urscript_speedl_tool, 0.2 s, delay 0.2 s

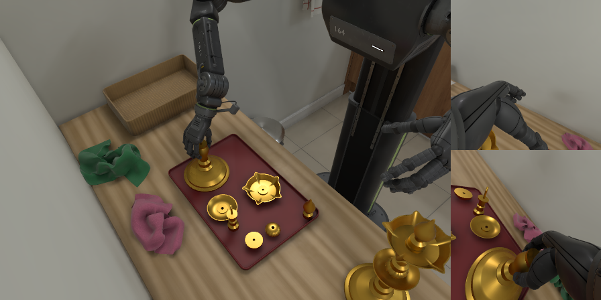R -126 739 658, 2 100 1, -61 2 -79, 33, tips 13 17 104, 18 62 105, 3 62 105, -10 56 102, -23 59 92. L 217 396 330, -77 58 24, 28 -4 96, 81, tips 13 10 103, 18 -89 104, 3 -89 105, -11 -90 102, -24 -88 86. Base. Camera 1696, -6 75 66, 100 8 0

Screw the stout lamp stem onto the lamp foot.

speedl(in_tool([0.005, 0.001, 0.000, 0.05, 0.02, 1.75]), a=5) # right
rq_move(200) # right
set_thumb([0.000, 0.000, 0.000]) # right
set_index([0.000, 0.000, 0.000]) # right
set_middle([0.000, 0.000, 0.000]) # right
set_ring([0.000, 0.000, 0.000]) # right
set_little([0.000, 0.000, 0.000]) # right
speedl(in_tool([0.000, -0.001, 0.001, 0.00, 0.00, 0.00]), a=5) # left
rq_move(0) # left
set_thumb([0.000, 0.000, 0.000]) # left
set_index([0.000, 0.000, 0.000]) # left
set_middle([0.000, 0.000, 0.000]) # left
set_ring([0.000, 0.000, 0.000]) # left
set_little([0.000, 0.000, 0.000]) # left
set_base([0.000, 0.000, 0.00])
